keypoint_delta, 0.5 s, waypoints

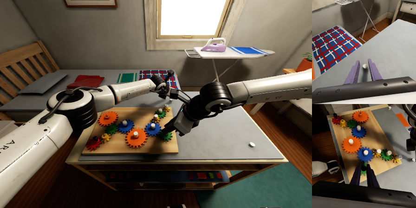R 45 399 263, -40 89 22, 49 0 87, 19. L 103 432 541, 38 72 58, 83 1 -56, 33. Base. Camera 490, 0 68 73, 100 0 0

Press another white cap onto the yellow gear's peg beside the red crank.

R500504501507499517489498485 L500516499500498502500499501 B500500500
